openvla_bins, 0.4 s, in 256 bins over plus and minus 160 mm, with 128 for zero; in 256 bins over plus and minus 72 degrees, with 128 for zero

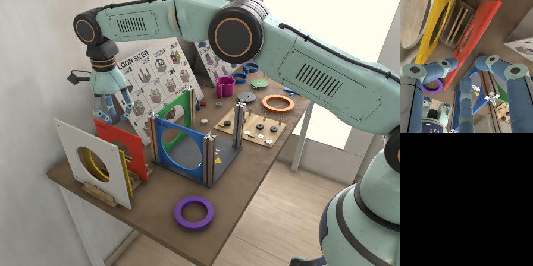R -241 -48 837, 0 80 60, 53 -51 68, 28, tips 0 -22 147, 19 11 147, -19 11 147. Base. Camera 690, 0 -80 -60

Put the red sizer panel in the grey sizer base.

126 139 138 128 128 128 50 128 128 128 128 128 128 128 128 128 128 128 128
